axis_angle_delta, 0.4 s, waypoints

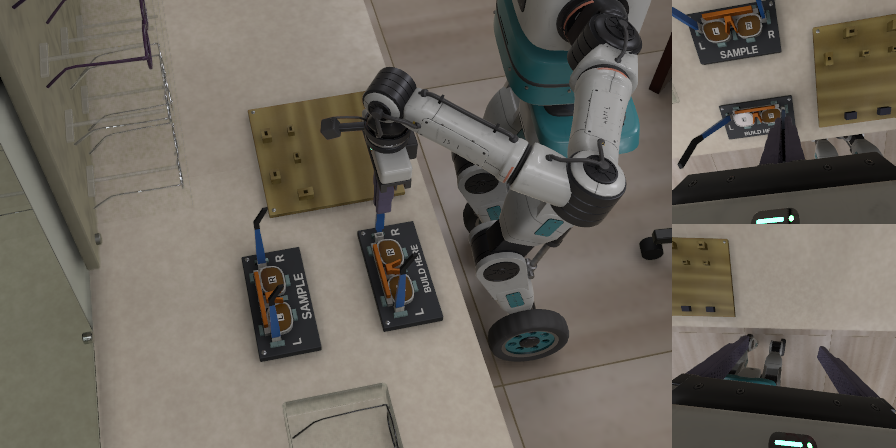R 389 -156 247, 0 0 -100, 0 -100 0, 128. L 416 388 113, 0 0 -100, 12 -99 0, 5. Base. Camera 558 1235 1302, -4 -56 -83, -100 9 -1

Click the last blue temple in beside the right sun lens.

right position: 0.0 0.0 0.0
left position: -0.1 0.1 -1.3; rotation: -0.14 -0.13 0.98 0.1; gripper: 0.0
base: 0.0 0.0 0.0
